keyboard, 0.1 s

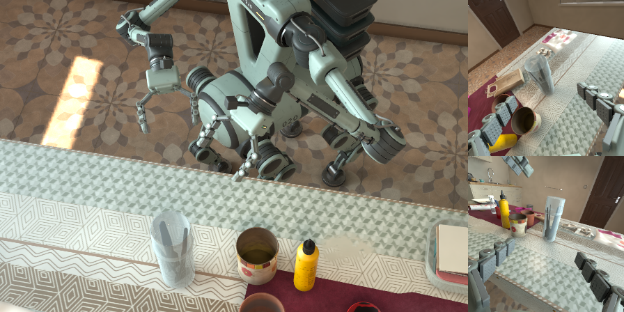R -191 1592 1125, 15 26 -95, -99 7 -13, 116. L -65 1466 937, -58 63 -52, -63 5 78, 116. Camera 1781, -2 84 55, 100 2 0

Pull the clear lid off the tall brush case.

R> d1 f11 s21 k1 e1 j1 L> a14 f2 s15 i1 q3
